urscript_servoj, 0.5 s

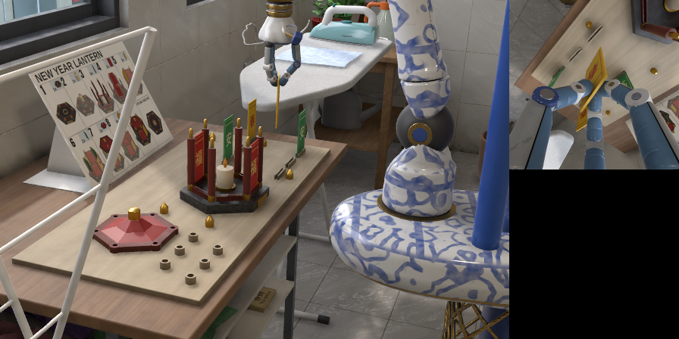R joints 14 9 -24 99 3 73 -42, 385 -236 242, -1 -1 -100, 100 7 -1, 1, tips 0 -10 147, 6 4 146, -7 4 146. Torso joints 466. Base. Camera 187 1442 671, 14 -92 -36, -99 -16 3
servoj([0.2396, 0.1508, -0.4241, 1.7323, 0.0501, 1.2733, -0.7396])
rq_move(253)
set_thumb([0.000, -0.010, 0.147])
set_index([0.006, 0.004, 0.146])
set_middle([-0.007, 0.004, 0.146])
set_torso([0.466])
set_base([0.000, 0.000, 0.0000])

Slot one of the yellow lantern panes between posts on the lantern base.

servoj([0.0858, 0.1433, -0.2862, 1.5566, 0.0249, 1.4645, -0.7196])
rq_move(255)
set_thumb([0.000, -0.003, 0.143])
set_index([-0.001, -0.001, 0.142])
set_middle([0.001, -0.001, 0.142])
